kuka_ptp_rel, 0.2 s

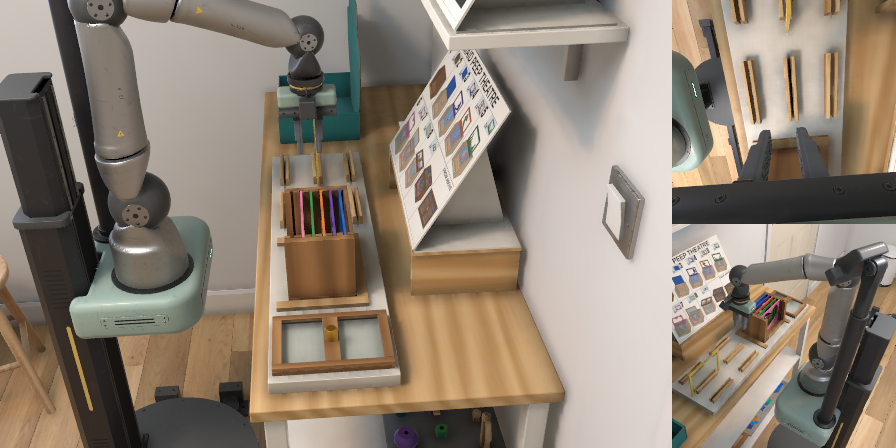R joints -1 -6 14 119 1 67 -76, 370 95 191, 0 -1 -100, 100 1 0, 26. Torso joints 409. Camera 374 -1285 871, 3 85 -53, 100 -5 -3

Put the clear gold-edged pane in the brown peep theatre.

PTP_REL {A1 -3.09, A2 2.82, A3 3.93, A4 -2.30, A5 -0.53, A6 -0.50, A7 7.27}
